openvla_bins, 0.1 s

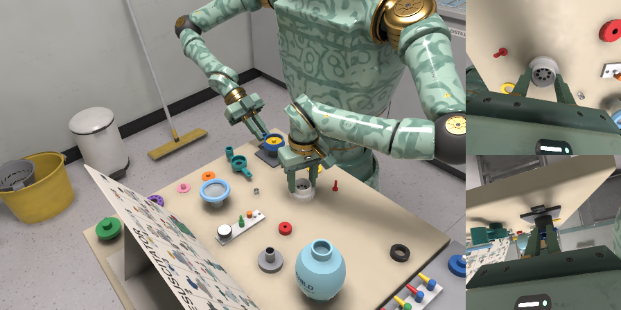R 87 -58 1110, 55 80 -22, 80 -44 40, 13. L 174 74 963, 9 77 63, -95 26 -18, 45. Base. Camera 712, -10 -77 -63

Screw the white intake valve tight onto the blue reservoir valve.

128 128 128 128 128 128 22 127 124 127 128 125 126 96 128 128 128
